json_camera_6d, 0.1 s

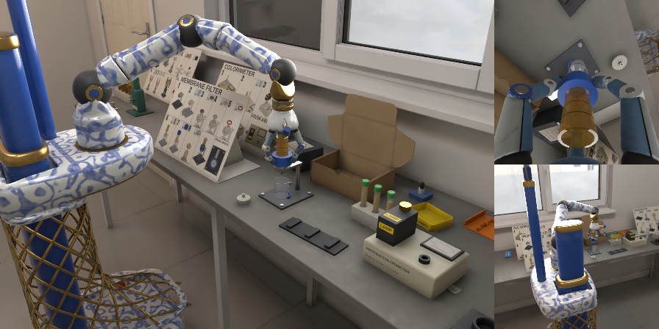R 105 -23 1315, 3 90 43, -89 -17 42, 52, tips 0 -33 146, 30 18 146, -30 18 146. Base. Camera 689, -3 -90 -43
{"arm": {"position": [0.105, -0.023, 1.315], "rotation": [-0.456, 0.393, -0.799, -0.890, -0.169, 0.425], "gripper": 0.052, "thumb": [0.000, -0.033, 0.146], "index": [0.030, 0.018, 0.146], "middle": [-0.030, 0.018, 0.146]}, "base": [0.000, 0.000, 0.000]}

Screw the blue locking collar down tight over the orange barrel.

{"arm": {"position": [0.105, -0.023, 1.317], "rotation": [-0.436, 0.397, -0.808, -0.899, -0.160, 0.407], "gripper": 0.037, "thumb": [0.000, -0.024, 0.144], "index": [0.016, 0.012, 0.142], "middle": [-0.017, 0.011, 0.142]}, "base": [0.000, 0.000, 0.000]}
